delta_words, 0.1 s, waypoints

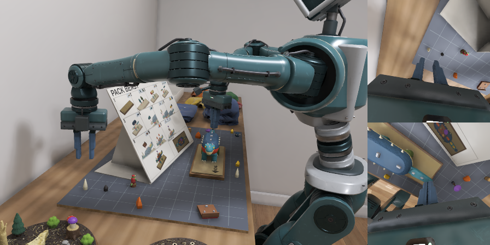R 138 350 1217, -1 100 0, -63 -1 78, 1. L -240 345 842, 0 100 0, 99 0 11, 22. Base. Camera 461, 2 28 96, 100 -7 0

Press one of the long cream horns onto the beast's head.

R right 0 tipaway 0 open 5 L left 1 down 47 away 2 tipaway 0 B500500500
